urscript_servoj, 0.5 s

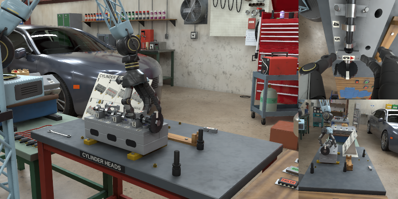R joints 43 30 -7 126 -18 18 -17, 383 -441 188, -4 -19 -98, 96 -27 1, 70, tips 0 -47 175, 30 95 177, 0 47 178, -30 94 176. Torso joints 609. Camera -809 -1011 524, 89 39 -21, 40 -92 0
servoj([0.7495, 0.5172, -0.1281, 2.2035, -0.3088, 0.3196, -0.2919])
rq_move(137)
set_thumb([0.000, -0.047, 0.175])
set_index([0.030, 0.095, 0.177])
set_middle([0.000, 0.047, 0.178])
set_ring([-0.030, 0.094, 0.176])
set_torso([0.609])

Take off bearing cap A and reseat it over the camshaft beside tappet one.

servoj([0.7593, 0.4804, -0.1165, 2.1999, -0.3004, 0.3609, -0.3062])
rq_move(107)
set_thumb([0.000, -0.057, 0.175])
set_index([0.030, 0.118, 0.162])
set_middle([0.000, 0.055, 0.178])
set_ring([-0.030, 0.121, 0.160])
